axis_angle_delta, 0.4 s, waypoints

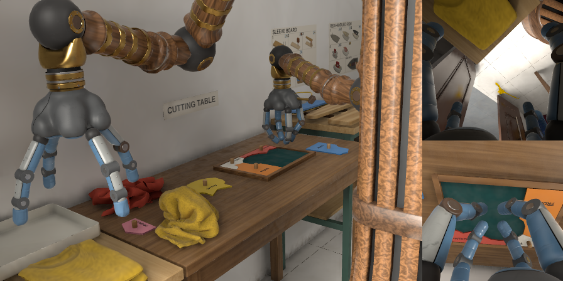R 482 -405 96, 0 -2 -100, 64 77 -2, 32, tips 0 -26 179, 26 0 179, 0 26 179, -26 0 179. L 302 516 241, 0 0 -100, 0 -100 0, 195, tips 0 110 179, 110 0 179, 0 -110 179, -110 0 179. Base. Camera -351 898 514, 65 -72 -26, -75 -66 -6

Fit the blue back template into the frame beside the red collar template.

right position: -3.6 -15.5 -0.7; rotation: 0.84 0.06 0.54 0.8; gripper: 3.1; thumb: 0.0 0.0 0.0; index: 0.0 0.0 0.0; middle: 0.0 -0.1 0.0; ring: 0.0 0.0 0.0
left position: 0.0 0.0 0.0
base: 0.0 0.0 0.0
